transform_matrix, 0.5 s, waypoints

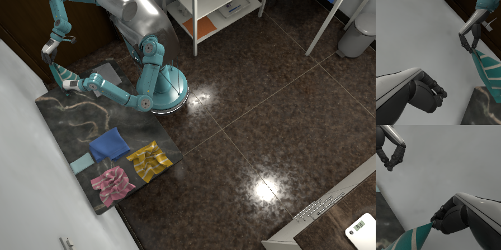R 607 -82 1062, 47 15 -87, 83 26 50, 0, tips 14 44 123, 22 49 125, 3 47 126. L 609 150 1062, 41 -29 -87, -71 50 -50, 0, tips 15 -49 117, 25 -49 125, 5 -38 119. Base. Camera 483 1157 2409, -20 -31 -93, -81 59 -3
right matrix: -0.304 0.827 0.473 0.607 0.953 0.263 0.153 -0.082 0.002 0.497 -0.867 1.062; gripper: 0.000; thumb: 0.014 0.044 0.123; index: 0.022 0.049 0.125; middle: 0.003 0.047 0.126
left matrix: -0.577 -0.707 0.409 0.609 -0.817 0.502 -0.285 0.150 -0.003 -0.498 -0.867 1.062; gripper: 0.000; thumb: 0.015 -0.049 0.117; index: 0.025 -0.049 0.125; middle: 0.005 -0.038 0.119
base: 0.000 0.000 0.000

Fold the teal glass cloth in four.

right matrix: -0.328 0.820 0.469 0.609 0.945 0.283 0.165 -0.065 0.003 0.497 -0.868 1.072; thumb: 0.020 0.077 0.104; index: 0.018 0.024 0.111; middle: 0.006 0.034 0.118
left matrix: -0.540 -0.725 0.428 0.604 -0.840 0.433 -0.326 0.160 0.051 -0.536 -0.843 1.054; gripper: 0.012; thumb: 0.010 -0.027 0.120; index: 0.027 -0.067 0.129; middle: -0.001 -0.063 0.128
